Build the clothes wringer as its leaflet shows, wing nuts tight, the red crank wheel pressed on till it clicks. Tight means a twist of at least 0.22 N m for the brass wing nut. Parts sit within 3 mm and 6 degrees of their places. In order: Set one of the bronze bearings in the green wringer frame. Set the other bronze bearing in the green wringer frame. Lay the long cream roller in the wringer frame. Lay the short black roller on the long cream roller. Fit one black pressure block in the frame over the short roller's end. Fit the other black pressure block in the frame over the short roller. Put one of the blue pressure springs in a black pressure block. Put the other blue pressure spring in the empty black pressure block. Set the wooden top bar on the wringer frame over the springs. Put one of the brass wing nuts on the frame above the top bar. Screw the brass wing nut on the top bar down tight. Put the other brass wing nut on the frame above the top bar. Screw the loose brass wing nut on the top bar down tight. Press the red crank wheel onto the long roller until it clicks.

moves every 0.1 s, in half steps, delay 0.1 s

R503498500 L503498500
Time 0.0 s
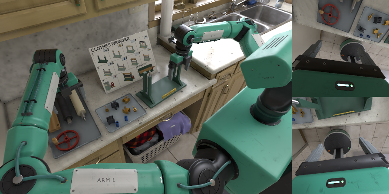C548 R542649434500600501576500565110e625609472 L423638371499600500576500565110e440596279

B499501496
B498503485
B496505470
B495508456
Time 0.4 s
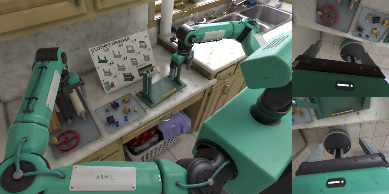C548 R545649434500600501578500563110e627609471 L425638375500600500578500563110e439596281

B493511444
B492512434
B491513427
B491514425
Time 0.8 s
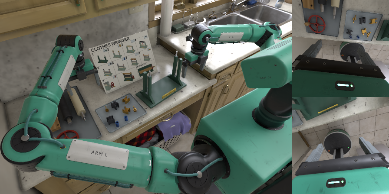C548 R563649436500600501587500549110e649609460 L435638397500600500587500549110e433596300

B492514427
B492513432
B493511439
B494509448
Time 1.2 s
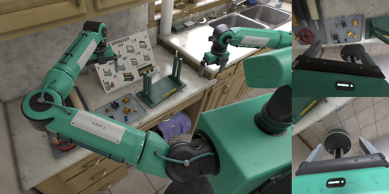C548 R586649433500600500595500530110e674609439 L452638422500600500595500530110e431596328

B495507462
B497504477
hold
hold
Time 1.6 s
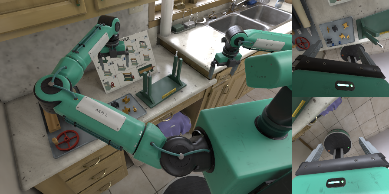C548 R596649430500600501598500520110e687609425 L462637432500600500598500521110e432596344

hold
hold
hold
R514476489 L505500491500490500460
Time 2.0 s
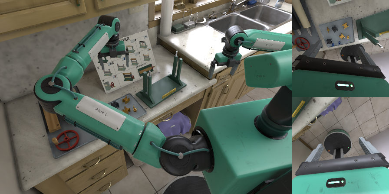C548 R596649431500600500598500521110e687609425 L462638432500600500598500521110e432596344

R533458478 L509508486500480500460
R560466458 L514534480500470500460
R579486443 L513562477500466500460
R593500436 L513580477500464500475
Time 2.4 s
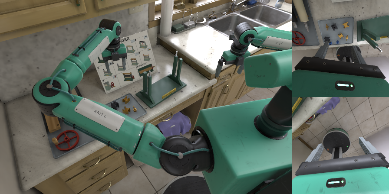C548 R604643425500600501598500521110e693607421 L463643430500600500593500536058e431597342

R592502438 L514580480500464500500e490522490
R584502442 L512580479500462500500e492520491
R573502448 L512580479500462500500e492522491
R556502460 L510580478500464500500
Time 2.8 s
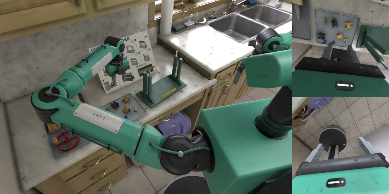C548 R622644413500600501598500521110e711610409 L466660426500600500580500560044e429603339

R538500472 L512580479500464500500
R520500485 L512580479500464500500
L512578479500464500500
L508572481500466500500e497518500
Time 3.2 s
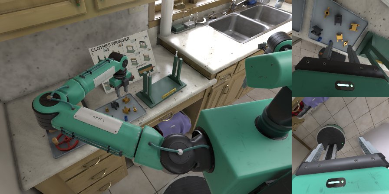C548 R629644408500600501598500521110e719611401 L468677421500600500562500579044e427608338

L508562484503472500500e499514502
L507544488503480500500
L506530489500486500500
L503514493500492500500
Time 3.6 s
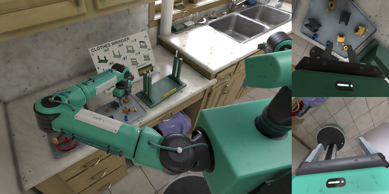C548 R629644408500600501598500521110e719611401 L469689419500600501546500589044e426612338

hold
hold
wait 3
R503496497 L501496498
hold
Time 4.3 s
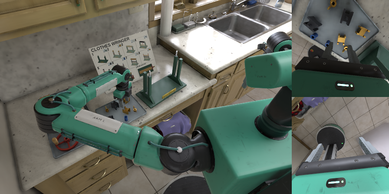C548 R629644408500600501598500521110e719611401 L470691418500600501544500590044e426613338

hold
hold
L504528501500498500500
L507558503500496500500
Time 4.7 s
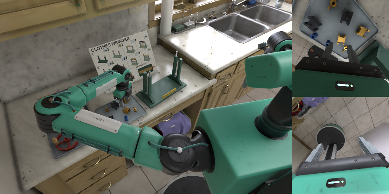C548 R629644408500600501598500521110e719611401 L470690418500600501544500590044e426613338

L506574502
L503572500e505520522
L500558497e506514521
L500540497
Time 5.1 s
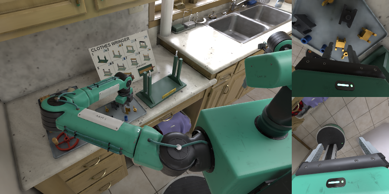C548 R629644408500600501598500521110e719611401 L471704419500600500542500591044e427617342

L501520498
hold
hold
L500498497
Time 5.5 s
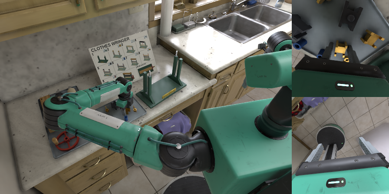C548 R629644408500600501598500521110e719611401 L471710419500600500542500591044e428618344

hold
hold
L501498498500500500460
L501498498500500500460
L501498498500500500460
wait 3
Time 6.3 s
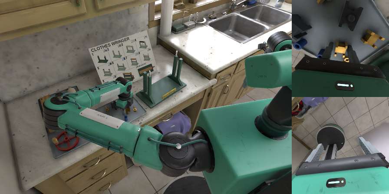C548 R629644408500600501598500521110e719611401 L471710419500600500542500591033e428619343

L501498498500500500471
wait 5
L500468500500500500506
L503436500
L517416498500502500500
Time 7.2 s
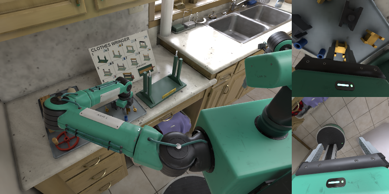C548 R629644408500600501598500521110e719611401 L471708419500600500542500591029e428618343

L535412495500506500500
L559414497500508500500e509466515
L575416496500510500500e516460528
L584418498499512502500e521458540
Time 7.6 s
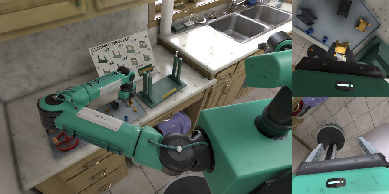C548 R629644408500600501598500521110e719611401 L477691419500600501545499589029e428612342

L585418500500512500500e526460544
L586420508500510500500e529458550
L586424518500510500500e537458559
L583430534498512499500e547460569
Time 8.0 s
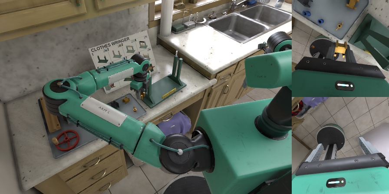C548 R629644408500600501598500521110e719611401 L495674419500600501552500585029e433604350

L582436548498512499500e555464575
L579444561500512500500e562468579
L573452572502510501500e566472577
L568460581503510500500e571484578
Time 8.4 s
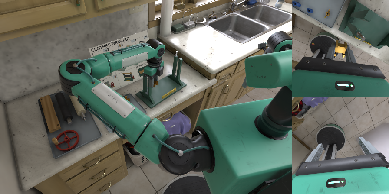C548 R629644408500600501598500521110e719611401 L512661429500600500559501581029e444595365

L565466589501512498500e575490576
L561472590501512498500e580496576
L559474592503510500500e586498572
L558474594502510501500e589502568
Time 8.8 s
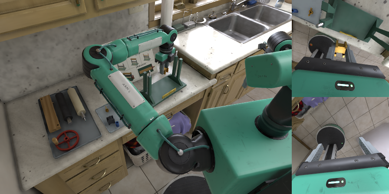C548 R629644408500600501598500521110e719611401 L526654447500600500566500576029e459592381

L557472595502512501500e598500564
L557474595503512500500
L555476594503510500500
R498498496 L549480586503510500500
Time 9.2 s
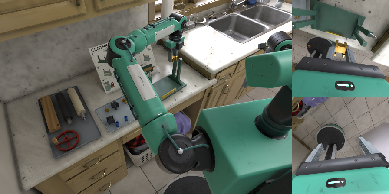C548 R629644408500600501598500521110e719611401 L539649467500600500571501570029e479592394

L542482575502510501500
L530486555
L520488539503504500500
L506492518
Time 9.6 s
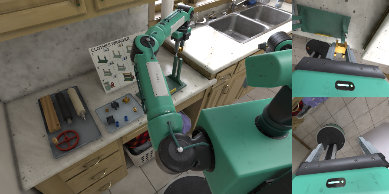C548 R629644408500600501598500521110e719611401 L549645483499600499576501565029e500596403

hold
hold
L497498497
L500502497
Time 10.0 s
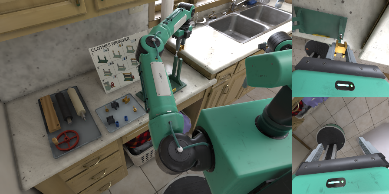C548 R629644408500600501598500521110e719611401 L550645486500600501576500565029e503596404

L499524494
L499544492498500499500e496520505
L496550492e495524506
L497542495e496522505
